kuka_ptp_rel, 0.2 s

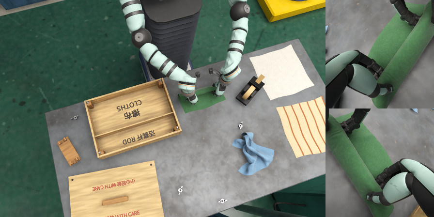R joints 65 17 -57 43 87 -80 44, 565 -69 876, -46 0 -89, 86 26 -44, 17, tips 15 21 105, 17 52 106, 4 49 106. L joints 64 15 -51 43 83 -82 44, 565 71 876, -46 0 -89, -86 25 44, 16, tips 14 -21 105, 17 -52 106, 3 -48 106. Torso joints 337. Base. Camera 958 -358 2091, -29 10 -95, 31 95 1

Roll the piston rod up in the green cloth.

R: PTP_REL {A1 0.98, A2 -1.74, A3 0.20, A4 -4.14, A5 -0.49, A6 1.39, A7 -2.50}
R: GRIP(2.7)
L: PTP_REL {A1 0.76, A2 -1.20, A3 0.09, A4 -3.33, A5 -0.70, A6 2.01, A7 -2.43}
L: GRIP(1.8)
